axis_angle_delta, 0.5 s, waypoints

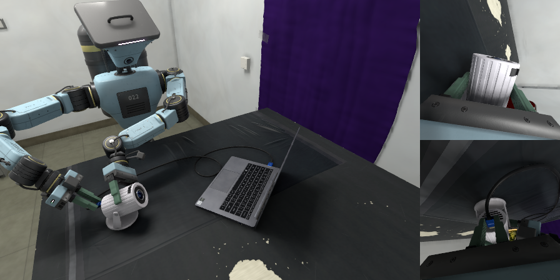R 552 -255 77, 31 64 -71, -89 45 1, 18. L 601 -160 80, 88 -5 -47, 37 -54 75, 81. Camera 1222 -149 634, -77 37 -53, 46 89 -6

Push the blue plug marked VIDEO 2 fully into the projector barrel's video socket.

right position: 0.2 0.5 0.3; rotation: 0.65 -0.76 0.04 0.2; gripper: 1.0
left position: -0.1 -0.2 0.0; rotation: 0.00 -0.21 -0.98 0.3; gripper: 7.1
